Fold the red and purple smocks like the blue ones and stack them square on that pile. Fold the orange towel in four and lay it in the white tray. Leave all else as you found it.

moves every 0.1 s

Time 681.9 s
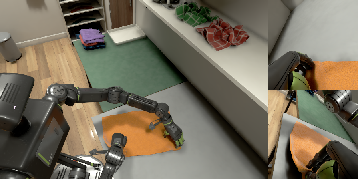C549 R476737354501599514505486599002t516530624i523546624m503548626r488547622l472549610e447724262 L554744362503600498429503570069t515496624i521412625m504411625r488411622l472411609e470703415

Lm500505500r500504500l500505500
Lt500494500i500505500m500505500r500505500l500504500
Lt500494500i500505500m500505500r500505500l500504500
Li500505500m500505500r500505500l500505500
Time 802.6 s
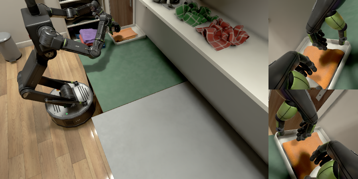C549 R454721616504600508553491584035t515522624i521572625m504571625r487572622l472574609e423710525 L442721640509600499401509511034t515478625i521429625m504429625r488428621l472426609e346704663

R501482495501501499500 L497482503
R502482495 L498482504500499499500
R503482495501501499500 L498482504
R503482495501501499500 L498482504500499499500
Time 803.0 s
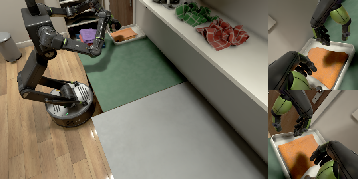C549 R455714614506599509554489583035t515522624i521572625m504571625r487572622l472574609e425707525 L441714642510599499401510509034t515478625i521429625m504429625r488428621l472426609e346701665

R503482494502501499500 L498482505500499498500
R503483495 L498483505500499498500
R502485496501501499500 L499485504500499498500
R502489497 L499489503
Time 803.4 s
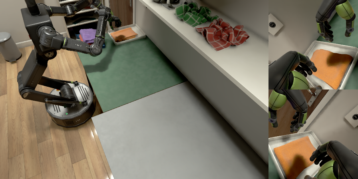C549 R457707612507599511555487582035t515522624i521572625m504571625r487572622l472574609e426704524 L440707645513599499401513508034t515478625i521429625m504429625r488428621l472426609e346699666

R502492497 L499492502
hold
L499498499
hold
hold
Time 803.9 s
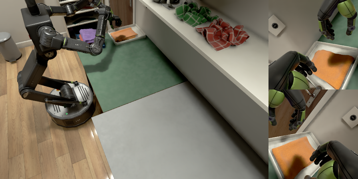C549 R458705612508599511555487582035t515522624i521572625m504571625r487572622l472574609e427703524 L440705645513599499401514508034t515478625i521429625m504429625r488428621l472426609e347698666

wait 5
Rt500487500i500512500m500513500r500513500l500513500 Lt500512500i500488500m500488500r500488500l500488500
Rt500475500i500524500m500521501r500521501l500523498 Lt500524500i500476500m500476500r500479501l500481499
Rt500475500i500522500m500523500r500519501l500522496 Lt500526500i500475500m500475500r500481501l500480497
Ri500515500m500516500r500516499 Lr500484500l501488497
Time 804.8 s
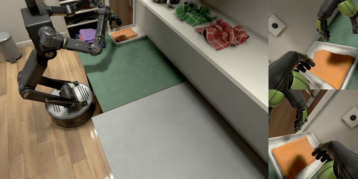C549 R458705612507599511555487582076t515501625i521593625m504591626r487591623l472595607e427703524 L440705645513599499401513508077t515499625i521407626m504407626r488409622l472408608e347698666

Lr500491499l501494498
Rl500501499 Ll500496498
hold
hold
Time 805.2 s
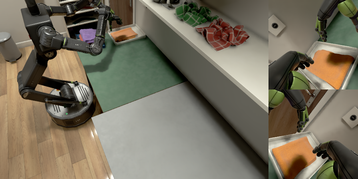C549 R458705612507599511555487582089t515494624i521599625m504599626r487600621l472597606e427703524 L440705645513599499401514508090t515506625i521401626m504401625r488401622l473403606e347698666

hold
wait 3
R499496498501501500500 L499495500500500499500
R499489495502501499500 L497489501500499498500e498495504
R499481491503502498500 L494481503500499497500
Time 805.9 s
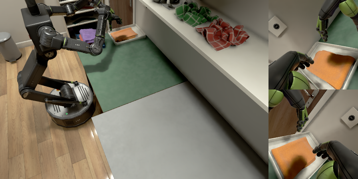C549 R458703611508599512556485582089t515494624i521599625m504599626r487600621l473596607e427703524 L440703646515599499401515507090t515506625i521401626m504401625r488401621l473403606e346697667

R499475487504503497500 L492475504500499495500
R499473484504503497500 L490472505500498494500
R498473482504504497500 L488473505499498495500
R498475481505504497500 L487475505499498495500
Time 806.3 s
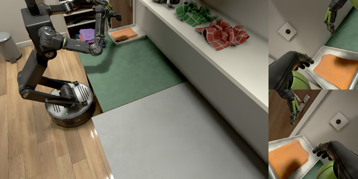C549 R457692605514597518559477577089t515494624i521599625m504599626r487600621l473596607e429701520 L436692648523597499403523504090t515506625i521401626m504401625r488401621l473403606e343694670

R498477479505503497500 L487477505500497494500
R497479478504503496500 L485478505500497494500
R496480476504504496500 L483480504500497495500
R495483476504504497500 L483483504500497495500
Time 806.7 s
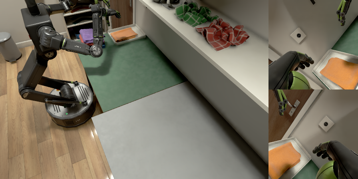C549 R457683595520595524562468572089t515494624i521599625m504599626r487600621l473596607e430700514 L430683651531595500405531500090t515506625i521401626m504401625r488401621l473402606e338693674

R495486477503503497500 L483486503500497495500
R496489481502502498500 L486489502500497496500
R497492486502502498500 L489492501500498498500
R498496491 L493495500500499499500
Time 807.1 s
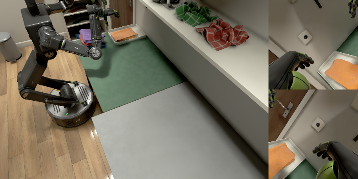C549 R455678587525593527563463568089t515494624i521599625m504599626r487600621l473596607e430700508 L424678652537593502407537496090t515506625i521401626m504401625r488401621l473402606e333693676

R499498495
hold
hold
R499499500
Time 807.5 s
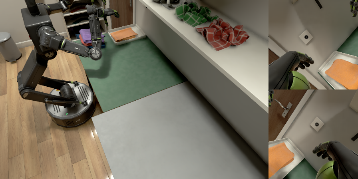C549 R455678586525593527563463568089t515494624i521599625m504599626r487600621l473596607e430700507 L424678652537593502407537496090t515506625i521401626m504401625r488401621l472402606e333693676

B497500500
B488500500
B476500500
B464500500
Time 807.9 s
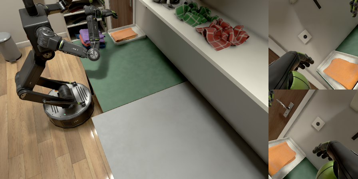C549 R450679584525593527564463568089t515495624i521599625m504599626r487600621l473596607e426700505 L418678649537593501407537496090t515506625i521401626m504401625r488401621l472402606e328692673

B454500501
B445500501
B440500501
B438501500
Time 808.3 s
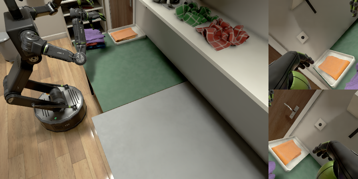C549 R426678572525593527563463568089t515495624i521599625m504599626r487600621l473596607e405700494 L395677637537593502407537495090t515506625i521401626m504401625r488401621l472402606e307692663

B439501500
B442500500
B447500501
B455500501
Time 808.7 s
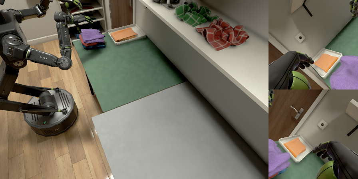C549 R404678560525593527563463568089t515495624i521599625m504599626r487600621l473596607e382700483 L373677625537593502407537495090t515506625i521401626m504401625r488401621l472402606e284693650

B466500500
B477500500
B489500500
hold
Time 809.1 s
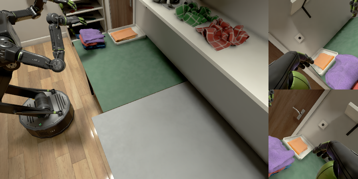C549 R397677556526593528563462568089t515495624i521599625m504599626r487600621l473596607e373700477 L365677621538593502407538495090t515506625i521401626m504401625r488401621l472402606e275693645

hold
hold
hold
hold
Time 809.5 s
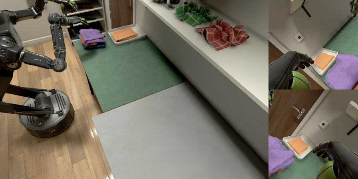C549 R398678557525593527563463568089t515495624i521599625m504599626r487600621l473596607e373700477 L366678622537593502407537495090t515506625i521401626m504401625r488401621l472402606e275693645

R498498499 L498498499
hold
hold
hold
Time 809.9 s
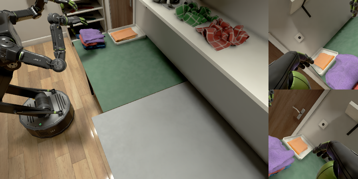C549 R398678557525593527563463568089t515495624i521599625m504599626r487600621l473596607e373700477 L366678622537593502407537495090t515506625i521401626m504401625r488401621l472402606e275693645

hold
hold
hold
L499499499
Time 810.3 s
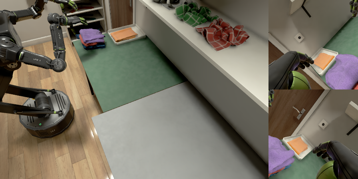C549 R398678557525593527563463568089t515495624i521599625m504599626r487600621l473596607e373700477 L366678622537593502407537495090t515506625i521401626m504401625r488401621l472402606e275693645

hold
hold
hold
hold
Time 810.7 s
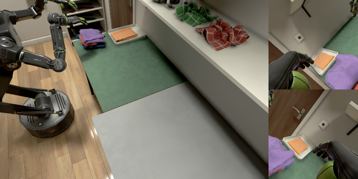C549 R398678557525593527563463568089t515495624i521599625m504599626r487600621l473596607e373700477 L366678622537593502407537495090t515506625i521401626m504401625r488401621l472402606e275693645

done
